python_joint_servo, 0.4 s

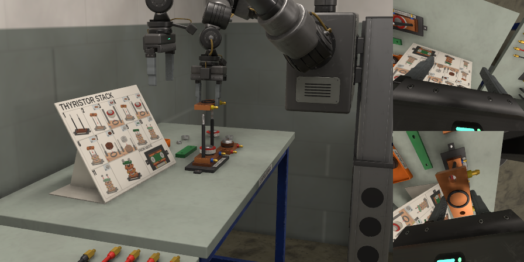R joints 113 5 -102 114 -65 15 113, 414 1 214, 0 11 -99, -100 2 0, 54. L joints 143 39 -130 118 -70 34 161, 449 313 327, 0 0 -100, 0 100 0, 110. Torso joints 749. Base. Camera -77 1574 487, 31 -92 -22, -95 -32 0
right.servo_j([1.977, 0.084, -1.787, 1.997, -1.133, 0.256, 1.964])
right.gripper.move(0.054)
left.servo_j([2.501, 0.680, -2.265, 2.061, -1.217, 0.586, 2.808])
left.gripper.move(0.110)
torso.move(0.749)
base.move(0.000, 0.000, 0.000)

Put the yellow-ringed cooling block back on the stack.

right.servo_j([1.958, 0.079, -1.795, 1.997, -1.129, 0.233, 1.963])
right.gripper.move(0.044)
left.servo_j([2.502, 0.683, -2.265, 2.065, -1.217, 0.584, 2.809])
